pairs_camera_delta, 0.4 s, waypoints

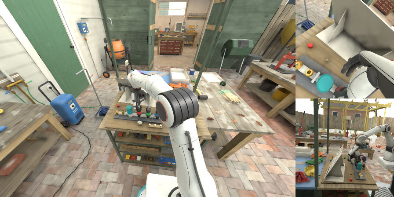R -96 62 852, -4 94 34, 13 -33 93, 63, tips 27 22 177, 34 106 178, 9 106 178, -14 57 94, -31 55 84. Base. Head 6 40. Camera 711, 0 -77 -64

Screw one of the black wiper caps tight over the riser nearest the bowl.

position x=+17 y=-19 z=+25 rotation rx=+0.2 ry=-4.6 rz=-3.5 grip=-10 thumb thumb_x=-7 thumb_y=+10 thumb_z=-2 index index_x=+0 index_y=+0 index_z=+0 middle middle_x=+0 middle_y=-1 middle_z=+0 ring ring_x=+0 ring_y=+0 ring_z=+0 little little_x=+0 little_y=+0 little_z=+0 | base forward=+0 left=+0 turn_left=+0.0
